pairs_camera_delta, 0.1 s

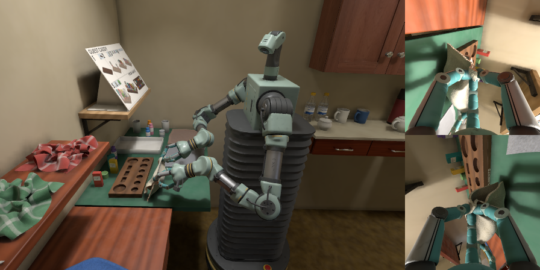R -200 122 1149, -90 43 -1, 42 87 -24, 4, tips 0 -12 144, 7 4 143, -9 3 143. L -200 198 988, -91 29 28, -38 -42 -82, 6, tips 0 13 145, 7 -4 142, -11 -4 144. Base. Camera 1511, 4 -90 -43

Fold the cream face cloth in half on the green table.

R: position x=+15 y=+14 z=+7 rotation rx=-0.1 ry=-0.7 rz=+1.4 grip=+6 thumb thumb_x=+0 thumb_y=+17 thumb_z=-11 index index_x=-22 index_y=-13 index_z=-16 middle middle_x=+23 middle_y=-11 middle_z=-17 | L: position x=+16 y=+13 z=+6 rotation rx=+0.3 ry=-1.2 rz=+1.4 grip=+1 thumb thumb_x=+0 thumb_y=-18 thumb_z=-11 index index_x=-20 index_y=+12 index_z=-15 middle middle_x=+23 middle_y=+11 middle_z=-16 | base forward=+0 left=+0 turn_left=+0.0
